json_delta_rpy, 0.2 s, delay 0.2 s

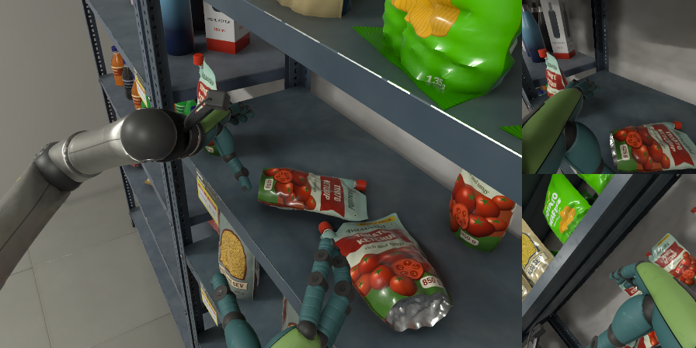R 450 -31 1438, 36 92 16, 84 -40 37, 96, tips 15 -12 123, 21 106 124, 4 106 125, -13 107 122, -28 104 102. L 575 304 1340, 63 -11 -77, -41 -89 -21, 96, tips 15 37 106, 21 -130 107, 4 -130 108, -12 -131 104, -31 -125 84. Camera 301 -336 1800, 33 74 -59, 91 -42 -2

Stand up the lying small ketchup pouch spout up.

{"left": {"position": {"x": 24.4, "y": -11.2, "z": -11.8}, "rotation": {"roll": 0.7, "pitch": 3.5, "yaw": -1.1}}}
